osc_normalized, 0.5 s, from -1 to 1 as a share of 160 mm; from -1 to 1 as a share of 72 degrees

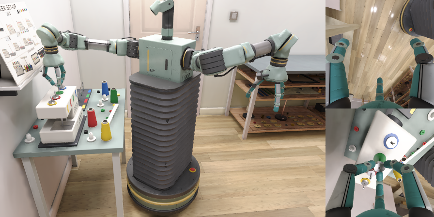R 504 -341 267, 0 -1 -100, -63 78 0, 24, tips 0 -20 146, 16 10 146, -18 10 146. L 164 587 301, 0 0 -100, 0 -100 0, 142, tips 0 82 147, 71 -41 147, -71 -41 147. Base. Camera 1150 662 698, -76 -46 -46, -53 85 3

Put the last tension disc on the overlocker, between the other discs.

[-0.002, 0.003, -0.081, 0.000, 0.000, 0.000, 0.87, 0.000, 0.000, 0.000, 0.000, 0.000, 0.000, 0.000, 0.000, 0.000, 0.000, 0.000, 0.000, 0.000, 0.000, 0.000, -1.00, 0.000, 0.000, 0.000, 0.000, 0.000, 0.000, 0.000, 0.000, 0.000, 0.000, 0.000, 0.000]
